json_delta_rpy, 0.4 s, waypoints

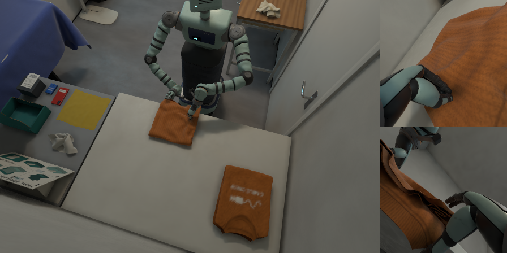R 580 -92 -7, 100 0 -2, 2 -1 100, 81, tips 13 -17 100, 18 95 101, 4 95 102. L 640 96 20, 0 0 -100, -98 20 -1, 0, tips 13 -34 104, 17 -44 105, 4 -45 104. Base. Camera 1285 292 1315, -40 -13 -91, -32 95 1

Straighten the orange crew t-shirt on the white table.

{"right": {"position": {"x": -1.0, "y": 1.5, "z": -2.1}, "rotation": {"roll": 0.0, "pitch": -8.3, "yaw": 0.0}, "thumb": {"thumb_x": 0.5, "thumb_y": -0.1, "thumb_z": 0.3}, "index": {"index_x": -0.1, "index_y": 0.0, "index_z": 0.0}, "middle": {"middle_x": 0.1, "middle_y": 0.2, "middle_z": 0.0}}, "left": {"position": {"x": 0.1, "y": 0.0, "z": -1.7}, "rotation": {"roll": 0.0, "pitch": 0.1, "yaw": -0.1}, "thumb": {"thumb_x": 0.4, "thumb_y": 0.1, "thumb_z": 0.0}, "index": {"index_x": 0.1, "index_y": -1.0, "index_z": 0.6}, "middle": {"middle_x": -0.1, "middle_y": -1.8, "middle_z": 0.6}}}
